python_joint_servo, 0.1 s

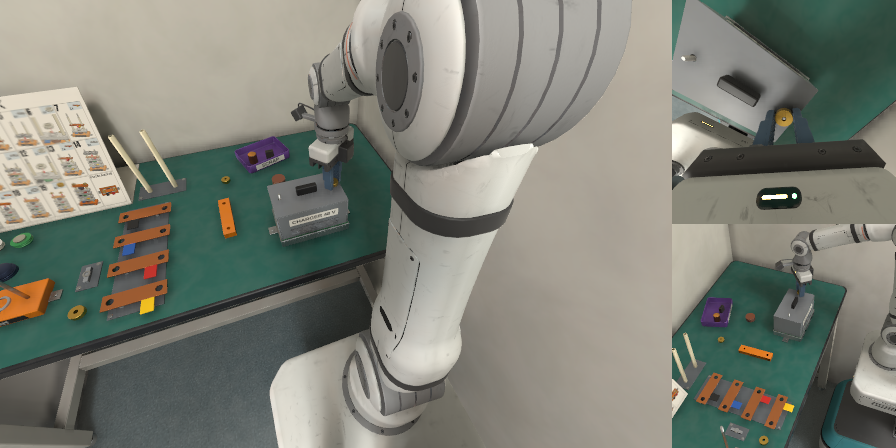R joints 5 4 115 0 61 135, 467 -37 124, 0 0 -100, 64 -77 1, 25. Torso joints 348. Camera -4 124 554, 60 -22 -77, -34 -94 0
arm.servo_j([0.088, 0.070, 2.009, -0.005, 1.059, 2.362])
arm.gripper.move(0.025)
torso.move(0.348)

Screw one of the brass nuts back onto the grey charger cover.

arm.servo_j([0.087, 0.073, 2.009, -0.006, 1.058, 2.826])
arm.gripper.move(0.035)
